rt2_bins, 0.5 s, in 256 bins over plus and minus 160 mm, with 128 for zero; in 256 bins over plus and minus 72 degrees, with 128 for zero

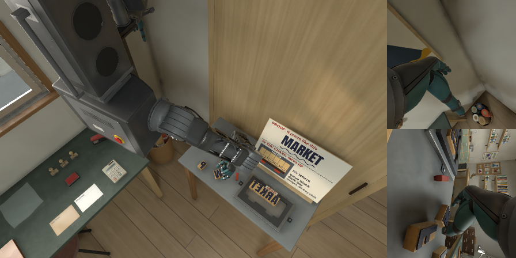R 175 -363 36, -53 52 -67, -70 -72 0, 42, tips 15 7 124, 15 86 125, 6 44 74, -10 40 66. L 496 301 526, 1 -1 -100, -49 -87 0, 96, tips 15 12 123, 21 -106 124, 4 -106 125, -13 -107 122. Base. Camera -300 -553 1300, 44 32 -84, 50 -86 -6

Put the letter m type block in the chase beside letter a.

0 123 132 118 128 128 128 214 129 138 127 129 116 127 128 128 126 128 129 127 128 128 128 128 128 128 0 128 128 128 128 128 128 128 128 128 128 128 128 128 128 128
